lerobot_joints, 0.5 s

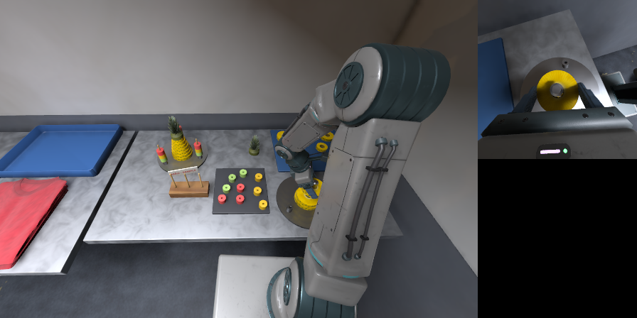R joints 11 24 15 130 -54 51 -33, 415 -112 112, -9 -56 -82, -99 17 0, 80. Torso joints 505. Base. Camera 2 153 715, 67 3 -75, 4 -100 0
{"j1.pos": 10.9, "j2.pos": 23.7, "j3.pos": 14.7, "j4.pos": 129.8, "j5.pos": -54.3, "j6.pos": 51.4, "j7.pos": -32.9, "grip.pos": 73, "t1.pos": 505.3, "forward.pos": 0.0, "left.pos": 0.0, "turn_left.pos": 0.0}

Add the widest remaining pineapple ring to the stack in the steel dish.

{"j1.pos": 8.6, "j2.pos": 30.8, "j3.pos": 12.0, "j4.pos": 130.3, "j5.pos": -60.8, "j6.pos": 47.1, "j7.pos": -24.4, "grip.pos": 68, "t1.pos": 505.4, "forward.pos": 0.0, "left.pos": 0.0, "turn_left.pos": 0.0}
